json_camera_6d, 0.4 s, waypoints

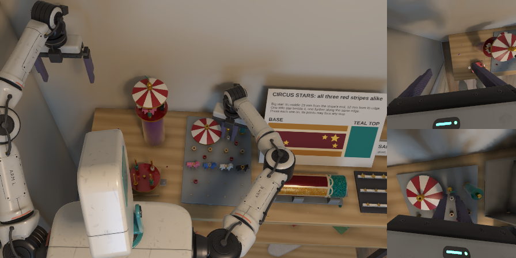R 131 25 1678, -2 51 86, 95 28 -14, 26. L -377 -156 1343, -3 51 86, 100 3 1, 128. Base. Camera 1483, 3 -51 -86
{"right": {"position": [0.131, 0.025, 1.678], "rotation": [0.313, -0.813, 0.490, 0.949, 0.281, -0.140], "gripper": 0.026}, "left": {"position": [-0.377, -0.156, 1.343], "rotation": [0.016, -0.861, 0.508, 1.000, 0.027, 0.014], "gripper": 0.128}, "base": [0.000, 0.000, 0.000]}

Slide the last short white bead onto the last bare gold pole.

{"right": {"position": [0.132, 0.028, 1.685], "rotation": [0.315, -0.814, 0.488, 0.949, 0.283, -0.140], "gripper": 0.026}, "left": {"position": [-0.377, -0.156, 1.343], "rotation": [0.016, -0.861, 0.508, 1.000, 0.027, 0.014], "gripper": 0.128}, "base": [0.000, 0.000, 0.000]}
